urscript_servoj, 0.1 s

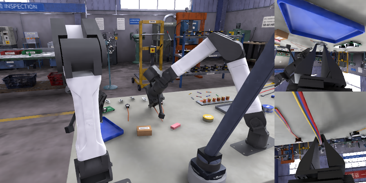R joints 36 25 106 8 118 26, 484 -74 843, 74 -5 -67, 3 100 -3, 16. L joints -1 -2 126 32 52 -55, 380 233 883, 34 -60 -72, 88 48 2, 18. Camera -290 329 1233, 87 -36 -33, -38 -92 -1
servoj([0.6204, 0.4396, 1.8527, 0.1465, 2.0583, 0.4583]) # right
rq_move(201) # right
servoj([-0.0250, -0.0413, 2.1941, 0.5663, 0.9163, -0.9621]) # left
rq_move(193) # left

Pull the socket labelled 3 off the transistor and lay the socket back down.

servoj([0.6204, 0.4441, 1.8526, 0.1469, 2.0583, 0.4602]) # right
rq_move(72) # right
rq_move(210) # left
